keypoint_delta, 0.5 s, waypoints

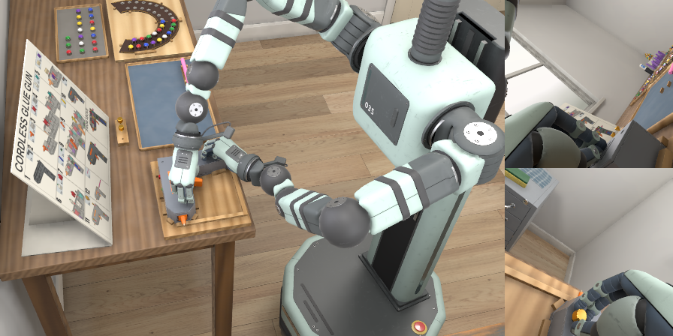R -96 1029 872, 1 100 1, -20 2 -98, 5, tips 10 31 105, 21 51 105, 5 47 105, -8 34 51. L -54 1036 1013, -59 68 43, 54 73 -41, 0, tips 12 -40 102, 19 -43 106, 4 -42 105, -11 -39 102. Base. Camera 1096, 3 73 68, 100 -4 0

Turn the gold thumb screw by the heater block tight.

R500500500515500478486500517t505513496i498495499m500496498r500500498 L498509501506506496501500500t501501500i499506498m500504499r500501500 B500500500
